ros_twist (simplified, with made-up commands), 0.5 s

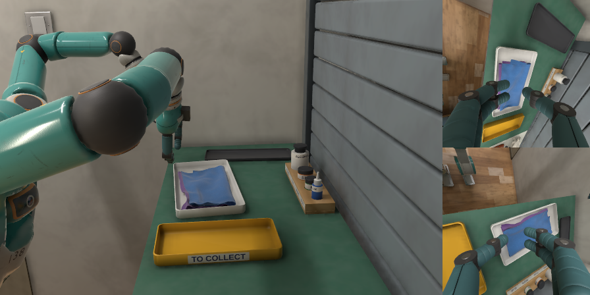R 452 118 170, -2 48 -88, 14 87 47, 26, tips 0 -22 145, 12 21 147, -12 21 147. L 434 388 187, 47 -13 -87, 88 16 45, 20, tips 0 19 145, 12 -19 146, -12 -18 146. Base. Camera 497 -819 477, 7 95 -31, 100 -8 -3

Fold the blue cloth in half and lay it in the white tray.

right_twist: {linear: {x: 0.000, y: 0.000, z: 0.000}, angular: {x: 0.00, y: 0.00, z: 0.00}}
right_gripper: {position: 0.026}
right_thumb: {thumb_x: 0.000, thumb_y: 0.000, thumb_z: 0.000}
right_index: {index_x: 0.000, index_y: 0.000, index_z: 0.000}
right_middle: {middle_x: 0.000, middle_y: 0.000, middle_z: 0.000}
left_twist: {linear: {x: 0.075, y: 0.002, z: -0.052}, angular: {x: -0.27, y: 0.39, z: 0.51}}
left_gripper: {position: 0.018}
left_thumb: {thumb_x: 0.000, thumb_y: 0.008, thumb_z: 0.003}
left_index: {index_x: 0.000, index_y: -0.004, index_z: 0.004}
left_middle: {middle_x: 0.000, middle_y: -0.004, middle_z: 0.003}
cmd_vel: {linear: {x: 0.000, y: 0.000}, angular: {z: 0.000}}
